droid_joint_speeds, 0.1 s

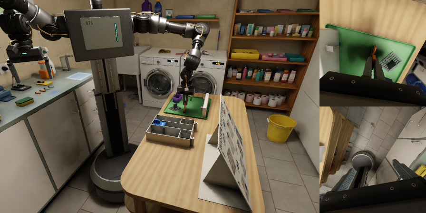R joints -31 141 28 131 -50 21 166, 402 -342 1226, 0 0 -100, 0 -100 0, 110. L joints 71 68 -114 112 -53 -21 87, 339 445 899, 0 1 -100, -67 -74 0, 7. Torso joints 902. Base. Camera 1299 -148 1488, -81 34 -48, 40 92 -2

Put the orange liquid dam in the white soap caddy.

[0.00, 0.00, 0.00, 0.00, 0.00, 0.00, 0.00, 0.00, 0.17, 0.10, 0.05, 0.18, -0.22, 0.03, 0.12, 1.00, 0.001, 0.000, 0.000, 0.00]
